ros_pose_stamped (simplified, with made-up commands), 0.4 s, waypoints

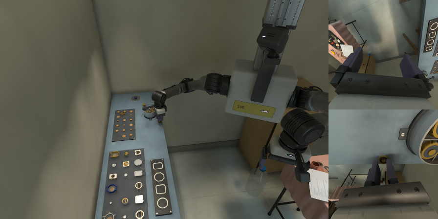R 97 -558 40, 0 0 -100, -78 -62 0, 18. L 580 61 386, 0 0 -100, 0 -100 0, 94. Camera 1078 -129 914, -74 -30 -60, -36 93 -1
right_pose: {position: {x: 0.0973, y: -0.5579, z: 0.0396}, orientation: {x: -0.901, y: 0.434, z: 0.001, w: 0.001}}
right_gripper: {position: 0.0183}
left_pose: {position: {x: 0.5801, y: 0.0615, z: 0.3861}, orientation: {x: 1.000, y: 0.001, z: 0.000, w: 0.000}}
left_gripper: {position: 0.0940}

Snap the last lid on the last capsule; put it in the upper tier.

right_pose: {position: {x: 0.0974, y: -0.5584, z: 0.0229}, orientation: {x: -0.901, y: 0.434, z: 0.001, w: 0.001}}
left_pose: {position: {x: 0.5801, y: 0.0616, z: 0.3860}, orientation: {x: 1.000, y: 0.000, z: 0.000, w: 0.000}}
